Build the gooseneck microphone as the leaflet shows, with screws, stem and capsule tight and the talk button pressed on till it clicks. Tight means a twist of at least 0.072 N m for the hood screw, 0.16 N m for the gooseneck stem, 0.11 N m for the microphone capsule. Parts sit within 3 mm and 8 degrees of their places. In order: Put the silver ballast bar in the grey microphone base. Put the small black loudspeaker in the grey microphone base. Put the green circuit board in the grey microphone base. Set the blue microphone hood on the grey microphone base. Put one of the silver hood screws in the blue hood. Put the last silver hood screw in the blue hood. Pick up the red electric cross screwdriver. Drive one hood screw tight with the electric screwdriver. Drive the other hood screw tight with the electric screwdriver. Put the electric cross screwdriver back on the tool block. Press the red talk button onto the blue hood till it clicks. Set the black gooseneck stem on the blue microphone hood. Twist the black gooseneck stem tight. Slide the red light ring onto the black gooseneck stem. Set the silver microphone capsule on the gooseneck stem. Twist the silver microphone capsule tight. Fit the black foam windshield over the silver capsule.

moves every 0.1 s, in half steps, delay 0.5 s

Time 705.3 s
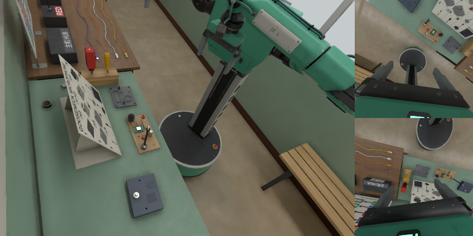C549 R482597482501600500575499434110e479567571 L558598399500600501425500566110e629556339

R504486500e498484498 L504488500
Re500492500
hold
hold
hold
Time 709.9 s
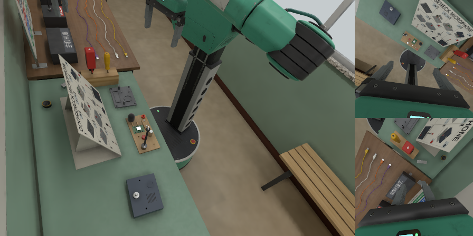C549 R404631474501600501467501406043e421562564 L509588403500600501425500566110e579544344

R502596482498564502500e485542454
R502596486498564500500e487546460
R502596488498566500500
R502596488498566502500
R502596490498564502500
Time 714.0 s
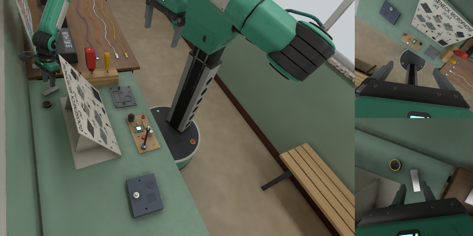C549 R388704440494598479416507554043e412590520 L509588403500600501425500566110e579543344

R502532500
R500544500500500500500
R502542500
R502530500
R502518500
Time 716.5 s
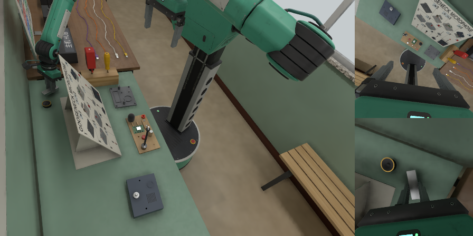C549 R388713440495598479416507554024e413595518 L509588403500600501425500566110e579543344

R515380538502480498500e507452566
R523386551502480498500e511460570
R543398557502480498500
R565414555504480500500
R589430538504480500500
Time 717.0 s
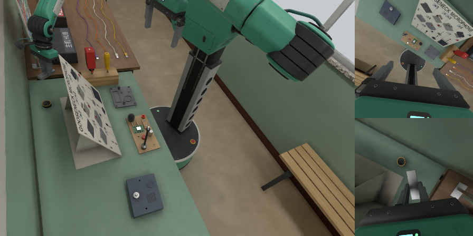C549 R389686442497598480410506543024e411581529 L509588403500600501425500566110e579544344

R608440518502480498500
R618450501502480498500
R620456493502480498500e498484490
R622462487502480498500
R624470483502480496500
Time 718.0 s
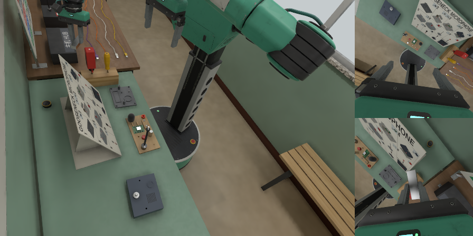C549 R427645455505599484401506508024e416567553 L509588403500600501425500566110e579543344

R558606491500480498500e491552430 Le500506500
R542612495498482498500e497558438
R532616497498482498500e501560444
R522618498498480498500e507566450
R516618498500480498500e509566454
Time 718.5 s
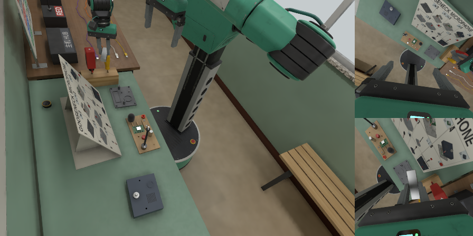C549 R457653450510599487401508490024e411569536 L509588403500600501425500566110e579543344

R510616500500484498500e511560456
R506608500498486498500e513556462
R504582502498490498500e513546474
R502550502498494500500e508528484
R500522502
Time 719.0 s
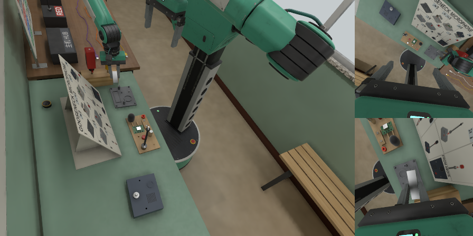C549 R467684449514598488405510472024e411584519 L509588403500600501425500566110e579544344

hold
hold
R502496500
hold
hold
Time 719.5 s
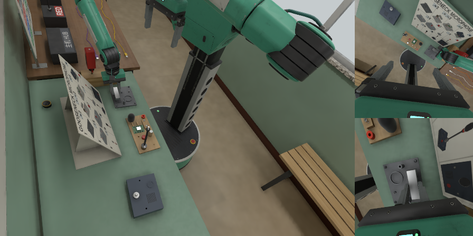C549 R469709448517598489409512461024e414598511 L509588403500600501425500566110e579544344

hold
R502498502
R504502504502498498500
R506506506502498496500
R504506506
R504506506
R504502502
R502500498
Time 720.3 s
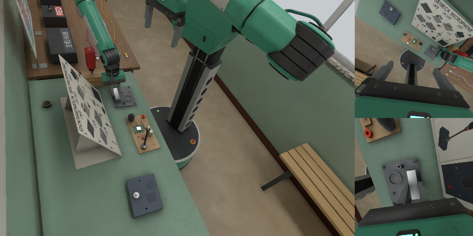C549 R469710449517598489409512461024e414598511 L509588403500600501425500566110e579544344

R500498496498498502500
R502500498492498510500
R502502500484500516500
R504504502486500512500
R504506502494500506500
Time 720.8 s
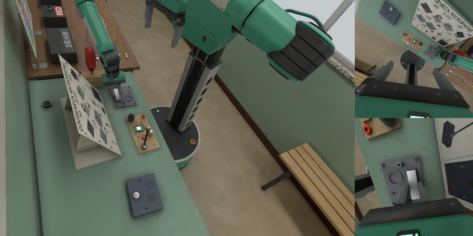C549 R470712450519598490409514460024e414599510 L509588403500600501425500566110e579544344

R502506500
R502502500
hold
R502498500
hold
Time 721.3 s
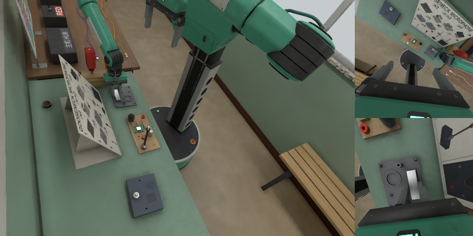C549 R470713449511598482409503459024e415603514 L509588403500600501425500566110e579544344

hold
hold
hold
hold
R500498500500500500532
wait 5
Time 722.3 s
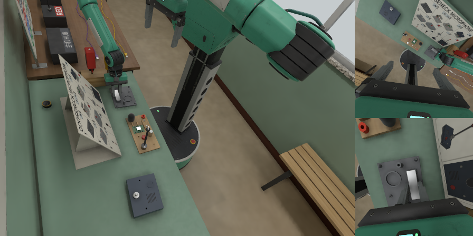C549 R470714449511598482409503459024e415603514 L509588403500600501425500566110e579544344

hold
hold
R502500502
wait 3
R504482500
R502460500
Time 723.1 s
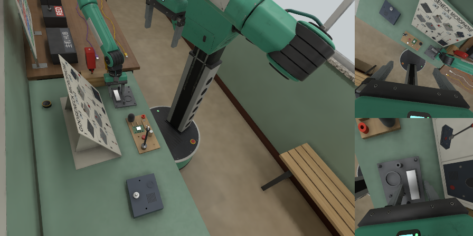C549 R469714449511598482409503459056e415603514 L509588403500600501425500566110e579544344

R498426500498500500500
R496398498496500500500e483440528
R490382494494500498500e483428536
R480378490494500498500e487426540
R470380487494500498500e491426544
R462382483494500498500e495428546
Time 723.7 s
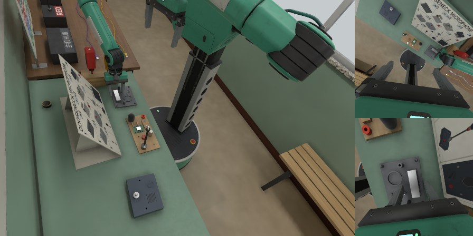C549 R470710449511598482409503459056e414601515 L509588403500600501425500566110e579544344

R452386479494500498500e499434548
R443392475494500498500e503442544 Le500500500
R433400471492500498500e507452538
R427406468492500498500
R419412466494500498500
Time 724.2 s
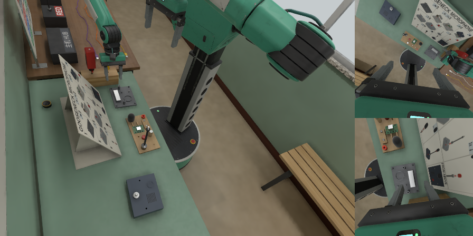C549 R465680447512597477409502459056e411583526 L509588403500600501425500566110e579544344

R413420464494500498500
R409428460492500498500
R405438458492500498500e498486488
R399456458494500498500e496486480
R395476456494500498500
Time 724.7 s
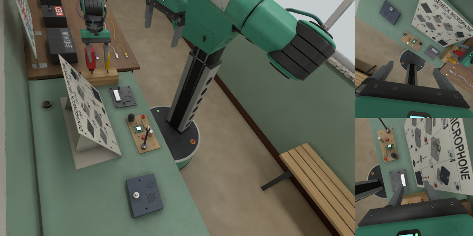C549 R448652440514595470409501459056e412569539 L509588403500600501425500566110e579543344

R399512458
R407546462
R425580468498502502500
R442600477
R458614483e497546448
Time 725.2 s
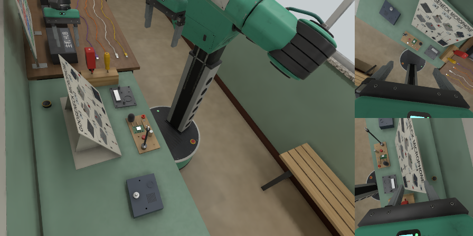C549 R418635428516592464409500459056e412564537 L509588403500600501425500566110e579544344

R470620487
R480624492
R486626494
R490624496
R496624498
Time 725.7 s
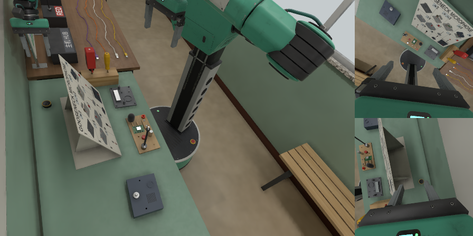C549 R397653419517591463409500459056e410574524 L509588403500600501425500566110e579543344

R500622500500500500500
R502612500e523572452
R504586500
R504554500
R504524502
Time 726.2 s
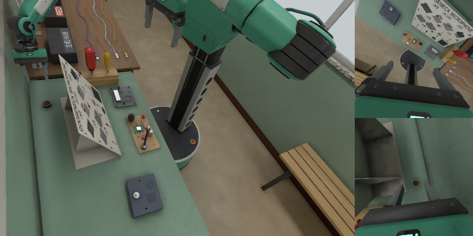C549 R391682417517591463409500459056e411588514 L509588403500600501425500566110e579543344

hold
hold
hold
hold
hold
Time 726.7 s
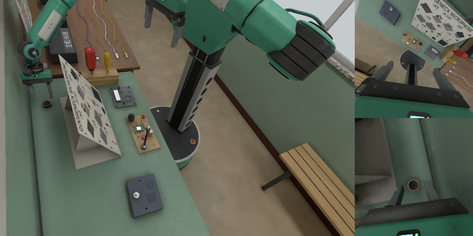C549 R390708417517591463409500459056e416604505 L509588403500600501425500566110e579543344

hold
R504496500
hold
R502496500
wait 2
R504502500500496500500
R506506502500490500500
R506512504500482500500
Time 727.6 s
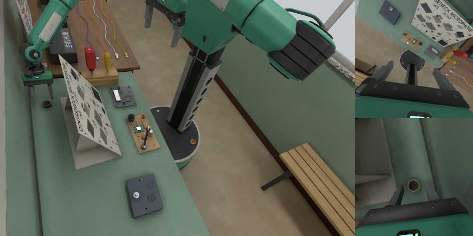C549 R390709417517591463409500459056e416604505 L509588403500600501425500566110e579543344

R506518504500478500500
R506524502500482500500
R504524502500488502500
R504518502
R502510502
hold
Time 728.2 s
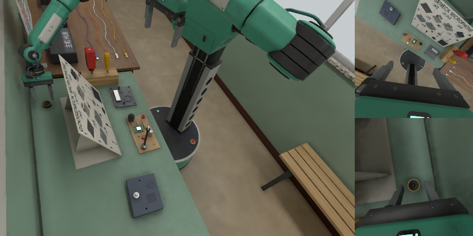C549 R391711417520591465413500451056e418608503 L509588403500600501425500566110e579543344

hold
hold
R502498500500500500460
R502498500500500500460
R504496500500500500460
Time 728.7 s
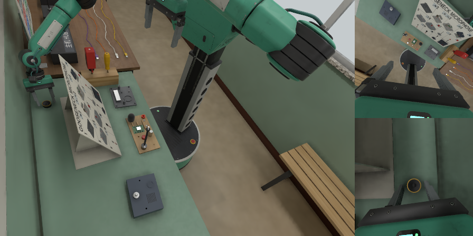C549 R391717418522592466417500444056e420612500 L509588403500600501425500566110e579543344

R504496502500500500490
R502496502500500500490
R502498500500500500490
hold
hold
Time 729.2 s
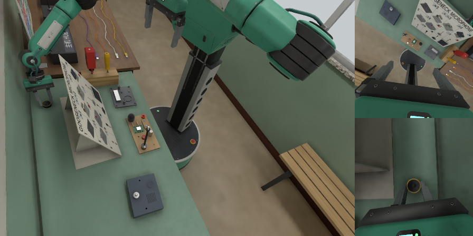C549 R391717417523591466417500444036e420612500 L509588403500600501425500566110e579543344

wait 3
R504486502
R504470502
R502434500500498502500
R504402502
R506380504500498502500
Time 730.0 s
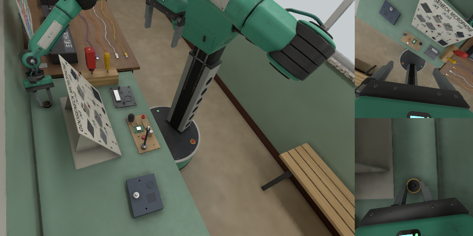C549 R391717417523591466417500444036e420612499 L509588403500600501425500566110e579543344

R510374504e473420535
R512372504502498502500
R516370506
R520372508502496502500
R526374511
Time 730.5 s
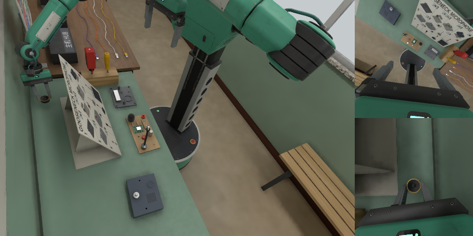C549 R391704417522592467417499444036e416603505 L509588403500600501425500566110e579543344

R536376511502496500500
R546380515502496502500e497444532
R558388519e501446534
R572398524502498502500
R591420530504498502500
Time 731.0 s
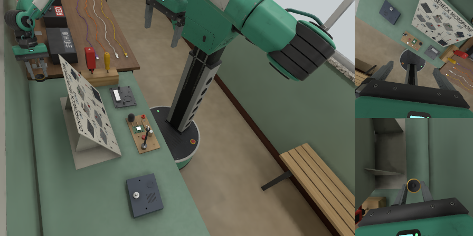C549 R394671419520592467418498443036e410582518 L509588403500600501425500566110e579543344

R605448534
R613480536502496500500
R617508537502496502500
R617532537e502502510
R613548536502498502500e500508496
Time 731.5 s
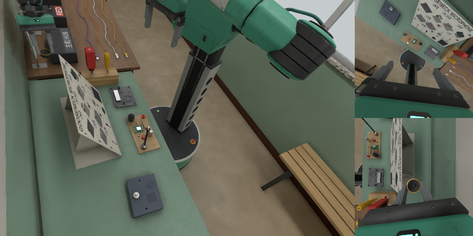C549 R407641423519593468419496441036e411568530 L509588403500600501425500566110e579543344

R607558534502496502500e496514490
R603564534
R599572532502498502500
R595578530
R587586528502498502500
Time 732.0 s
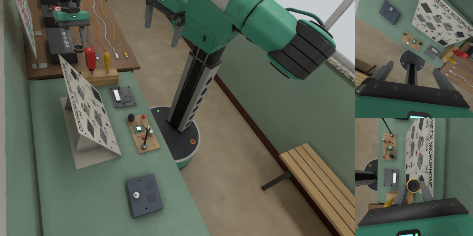C549 R439639433518594470421496439036e412566538 L509588403500600501425500566110e579543344

R579592526500496502500e499558448
R572600524500496502500e503568446
R562606519500498502500e507578450
R552612515500498502500e513584454
R540614513500498502500e519584462
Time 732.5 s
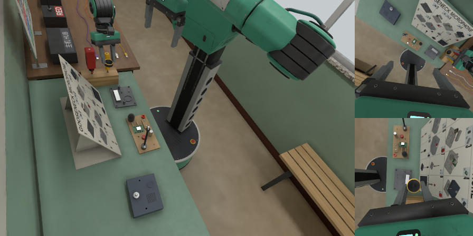C549 R463656441517595472422495437036e411572532 L509588403500600501425500566110e579543344

R528614511502498502500e521578470
R518608508e523570474
R510582504500500502500e518552482
R504550502e512532490
R502522500
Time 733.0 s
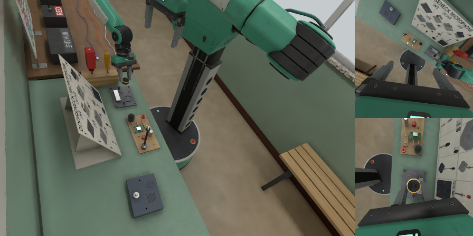C549 R481684447516595474424495435036e412592519 L509588403500600501425500566110e579543344

R502506502
hold
hold
hold
hold
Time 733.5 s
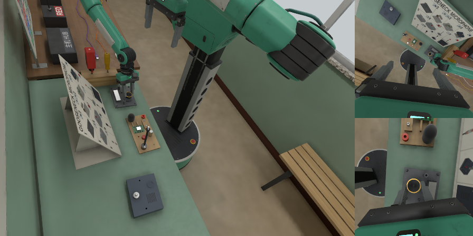C549 R485709449515596475425494434036e417609514 L509588403500600501425500566110e579543344

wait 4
R500500502
hold
hold
R502498500
hold
R502502500500498500500
R500508502
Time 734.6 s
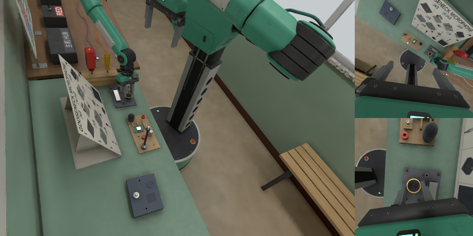C549 R485709449515596475425494434036e417609514 L509588403500600501425500566110e579543344

R500510502500498500500
R500508502
R502504502
hold
R504500500
R504502500496500492500
R502502502492500480500
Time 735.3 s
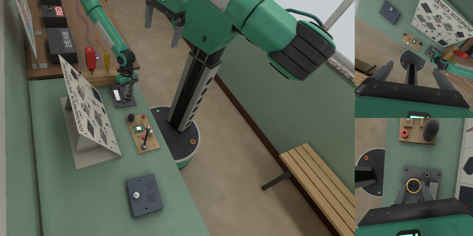C549 R485711449516596475425495434036e417609514 L509588403500600501425500566110e579543344

R500504502492500480500e497496532
R500504502494500488500
R500504502
Re502504504
hold
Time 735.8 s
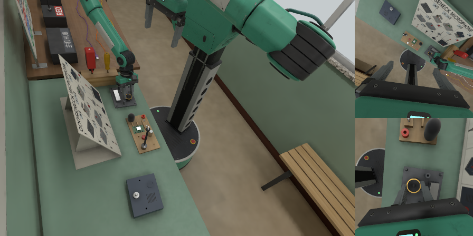C549 R485712449518595474426496433036e417610514 L509588403500600501425500566110e579543344

hold
R500502500500500500500
R502498500
hold
R502498500500500502500
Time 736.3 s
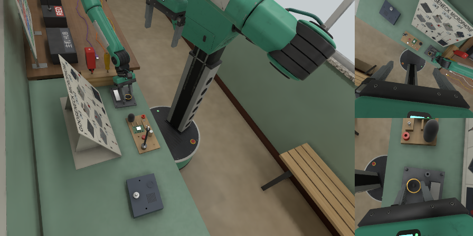C549 R485713449528591470425501434036e417609520 L509588403500600501425500566110e579543344

hold
R502498502
hold
R502500500500500500513
R502500500
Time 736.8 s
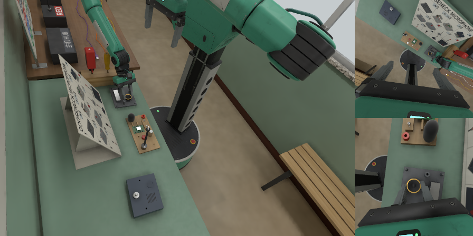C549 R485713449528591470425501434036e417609520 L509588403500600501425500566110e579543344

hold
R502498502500500502500
hold
hold
hold
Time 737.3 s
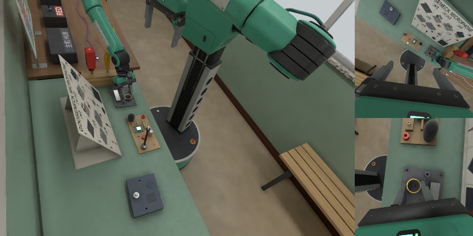C549 R485713449528591470425501434048e417610520 L509588403500600501425500566110e579543344

R502482500
R502466500502504500500
R502448502514520500500
R500438504524540501500
R498434506530552503500e494484488
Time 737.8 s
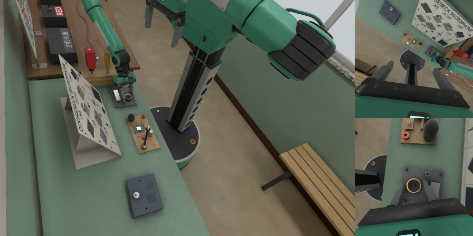C549 R485713449527592470425500433049e417610521 L509588403500600501425500566110e579543344

R496434508530556507500e494486478
R494432506530558509500e495488474
R490436508528560511500e497490474
R480450514524558513500e498490480
R470468517522554512500
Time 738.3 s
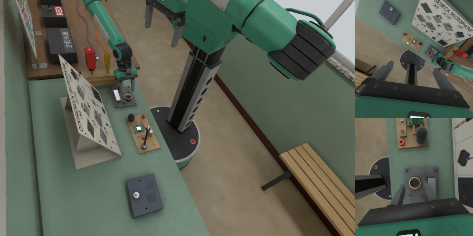C549 R484701450521595476413507450049e416607522 L509588403500600501425500566110e579543344

R476492513516540510500
R486510508508524508500
R496510504504510504500
hold
R502500500
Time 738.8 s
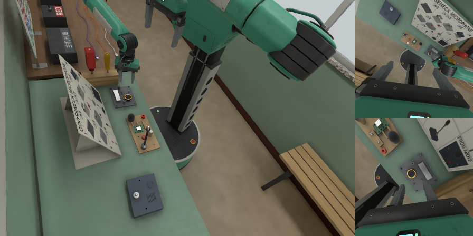C549 R480686452504600494400505504049e415603517 L509588403500600501425500566110e579543344

R502500500500500500500
hold
B500505501
B500514504
B501525506
